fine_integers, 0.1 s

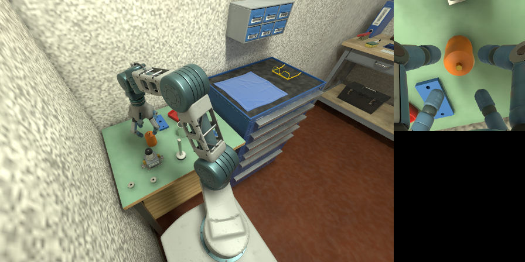R 590 97 965, 0 0 -100, 85 53 0, 69, tips 0 -44 157, 44 0 157, 0 44 158, -44 0 158. Base. Camera 10 127 1533, 59 -31 -74, -46 -89 0
58975,9736,96515,15180,27463,55,6860,0,-4355,15707,4381,0,15741,0,4405,15753,-4399,0,15764,0,0,0

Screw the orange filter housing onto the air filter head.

58979,9741,94205,15210,27444,52,6494,0,-4055,15707,4081,0,15741,0,4005,15753,-4099,0,15764,0,1,-1
